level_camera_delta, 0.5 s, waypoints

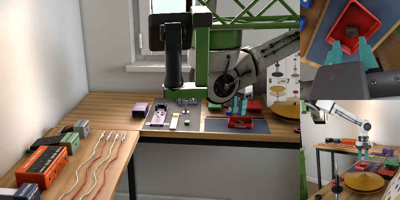R 347 568 1345, 0 100 0, 55 0 -84, 33. Base. Camera 633, -1 35 94, 100 4 0

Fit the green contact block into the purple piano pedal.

R371495513500564500510 B500500500
